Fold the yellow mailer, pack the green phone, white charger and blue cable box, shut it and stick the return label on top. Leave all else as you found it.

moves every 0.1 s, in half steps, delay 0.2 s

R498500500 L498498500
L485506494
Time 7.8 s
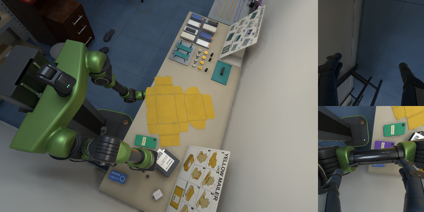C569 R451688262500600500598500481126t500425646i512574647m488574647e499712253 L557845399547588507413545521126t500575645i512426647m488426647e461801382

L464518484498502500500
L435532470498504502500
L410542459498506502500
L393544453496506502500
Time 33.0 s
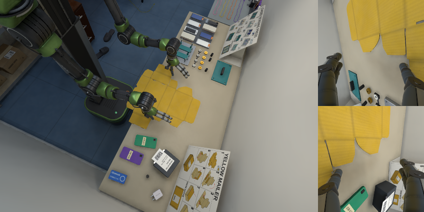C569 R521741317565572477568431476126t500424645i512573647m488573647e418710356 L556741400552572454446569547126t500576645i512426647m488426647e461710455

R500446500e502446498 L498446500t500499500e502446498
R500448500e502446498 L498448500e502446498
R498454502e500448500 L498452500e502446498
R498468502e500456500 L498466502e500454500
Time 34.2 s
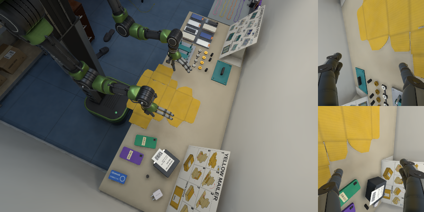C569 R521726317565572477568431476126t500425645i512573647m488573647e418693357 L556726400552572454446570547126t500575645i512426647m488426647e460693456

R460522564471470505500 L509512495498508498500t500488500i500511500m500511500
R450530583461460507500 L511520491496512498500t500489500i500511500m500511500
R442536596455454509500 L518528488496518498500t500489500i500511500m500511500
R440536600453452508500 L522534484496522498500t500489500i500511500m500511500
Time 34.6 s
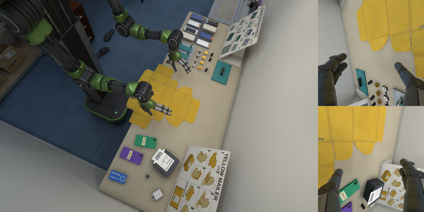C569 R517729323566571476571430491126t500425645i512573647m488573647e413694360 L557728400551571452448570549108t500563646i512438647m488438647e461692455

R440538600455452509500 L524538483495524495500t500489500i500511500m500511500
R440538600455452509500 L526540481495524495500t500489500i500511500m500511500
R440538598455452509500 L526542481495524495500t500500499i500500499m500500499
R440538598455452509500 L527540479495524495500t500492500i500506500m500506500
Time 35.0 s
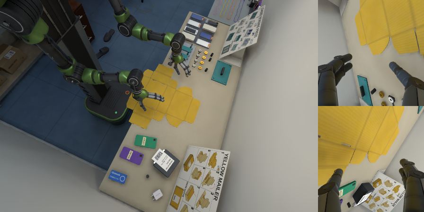C569 R508734338569568476572436526126t500425645i512573647m488573647e398698367 L560733397546570445454572553085t500551646i512449647m488449647e464691455

R440536598455452509500 L527540479495524495500t500497500i500503500m500503500
R440536600453452508500 L524540481496524496500t500495500i500505500m500505500
R440536600453452508500 L522536482496520498500t500497500
R440538598455452509500 L518532484496516498500t500485498i500511499m500511499
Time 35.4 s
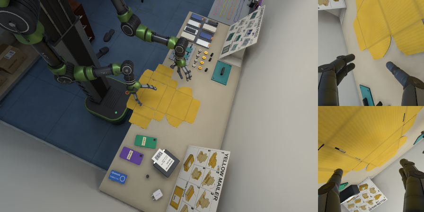C569 R497742357572566478561455565126t500425645i512573647m488573647e383698368 L566741393538566435466575556070t500543646i512456647m488456647e470689453

R442538596457452509500 L512526487498510498500t500499500i500502500m500502500
R443538590459454509500 L507520491500506498500
R453536573467464506500 L503516490
R464538552477474505500 L503514492
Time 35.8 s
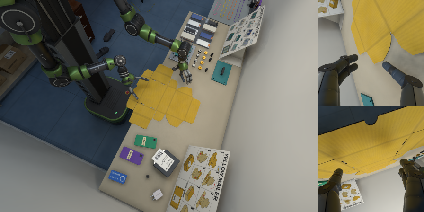C569 R487748375574564481540480589126t500425645i512573647m488573647e376697363 L569747390533564431472576558057t500536645i512462646m488462646e476685451

R479538528488486503500 L501514492
R486538512 L501514494
R491538505 L501512494
R492536503 L501510494
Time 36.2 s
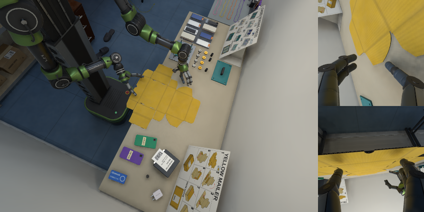C569 R481755383575564483527494596126t500425645i512573647m488573647e377697360 L570750388533564431472576558065t500541646i512460647m488460647e478684450

R494530503 L500506496
R494522503
R496514502
hold
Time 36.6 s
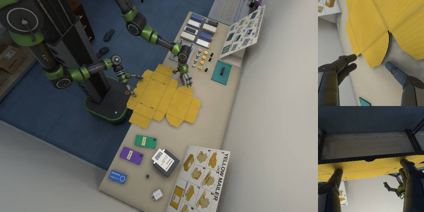C569 R480760384575563483526494596126t500425645i512573647m488573647e378697360 L570752387533565431472576558065t500541646i512460647m488460647e479683449

hold
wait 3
Rt500501500
L496496500
hold
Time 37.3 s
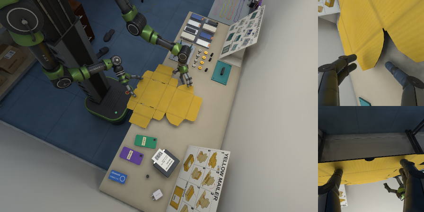C569 R480762384575564483526494596126t500425645i512573647m488573647e378697360 L570752387533565431472576558065t500541646i512460647m488460647e479683449

hold
R498500502
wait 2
L500498496498502500500
L503498488494504497500
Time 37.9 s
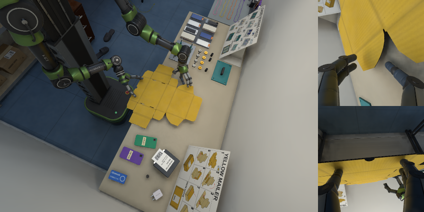C569 R480762384575564483526494596126t500425645i512573647m488573647e378697360 L570752387533565431472576558065t500541646i512460647m488460647e479683449

Rt500501501 L509496477492508497500
L514496467489512495500
L517494460489514495500
L515496461487514494500
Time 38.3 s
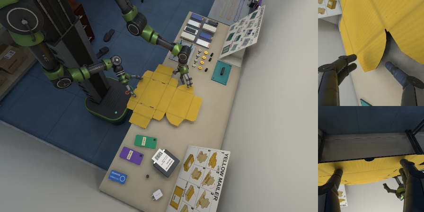C569 R480762384575564483526494596126t500425645i512573647m488573647e378697360 L570752386532563429474578557065t500541646i512460647m488460647e480682449

L512496467490512497500
R498498500 L509496477492508497500
R500494500
R500486500
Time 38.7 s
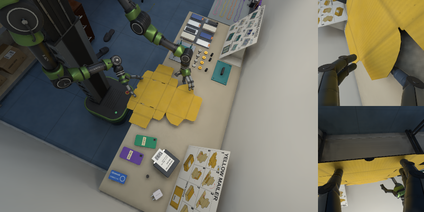C569 R480762384575564483527494596126t500425646i512573647m488573647e378697360 L573751379527556422481583553065t500541646i512460647m488460647e486677446

R502476498 L498498500
R509470495
R528472487t500500499
R551480478
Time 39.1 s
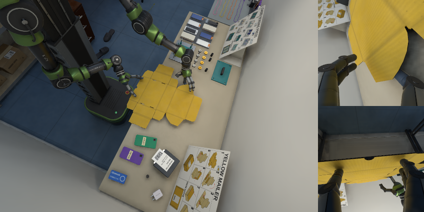C569 R480761384575564483527494596126t500425646i512573647m488573647e378697360 L574751377526555421483584552065t500542646i512460647m488460647e488675445

R568486470
R577490465t500499500
R577494465
R572496468
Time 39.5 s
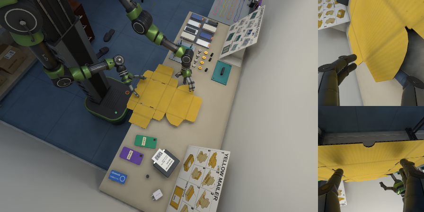C569 R488757381575564484526494596126t500426645i512573647m488573647e380698363 L574751377526555421483584552065t500542646i512460647m488460647e488675445

R553504476
R530516485
R513524493
R506524497 L496496500498502500500
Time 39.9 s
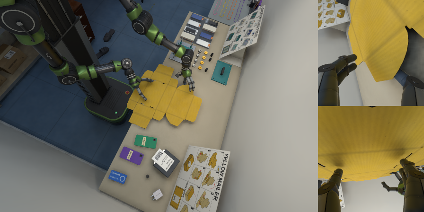C569 R501756375575564484526494596126t500425645i512573647m488573647e386698368 L574751377526555421483584552065t500542646i512460647m488460647e488675445

R504522498 L496490498496508500500
R502520496 L498482496492516497500
Rt500502501 L496472496490528497500
R500518496 L494464497488536497500t500499500
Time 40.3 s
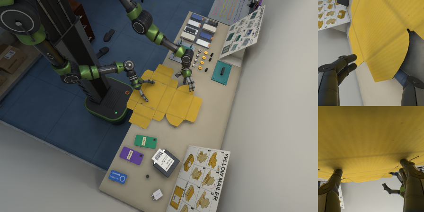C569 R503759374575563483527494596126t500424645i512574647m488573647e389698369 L574751377526554420483584552065t500542646i512460647m488460647e489675445

L492460499486542498500
Rt500503501 L490456501486544498500t500498500
L483454504488544497500
L477450505491544493500t500497499
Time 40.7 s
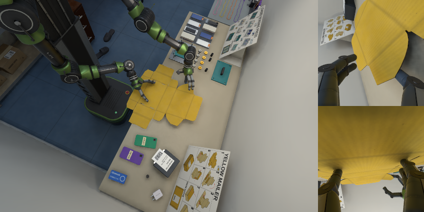C569 R503759374576563482527494596126t500423645i512574647m488573647e390698369 L572745376511548413494588548066t500543646i512460647m488460647e493671446

Rt500504502 L473448509491544489500
L469448508493544487500
L463450508493542487500t500497500
L457452507494538483500
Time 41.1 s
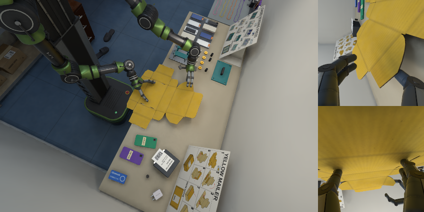C569 R503759374575563482527495596126t500423645i512574647m488573647e390698369 L569738377491543410507590542066t500543645i512460647m488460647e497668447

Rt500505502 L446452510493528477500
L434450514489518471500
L421450519488510466500
Rt500505502i500499500 L411454524486504462500t500496501
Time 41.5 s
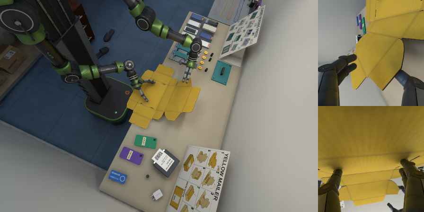C569 R503759374575563482527495596126t500423645i512574647m488573647e390698369 L562729379473541413528590534066t500543645i512460647m488460647e492674449

L404462527485500460500t500495501
Rt500506502 L400470530483498458500
R500518498 L399480534483498458500
L399490538485498460500
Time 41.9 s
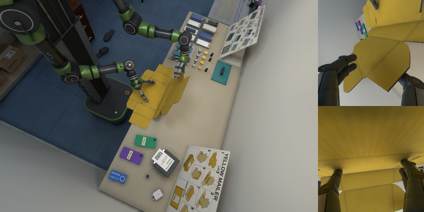C569 R503759374575563482527495596126t500424645i512575646m488573647e390698369 L550722383477541412546584528066t500542645i512460647m488460647e470689456

Rt500505502i500498501m500499500 L401502541484498462500
Rt500507503i500495502m500496501 L401510541486498464500
L403522541486498466500t500499499
Rt500505502i500496501m500499500 L405532539488498466500
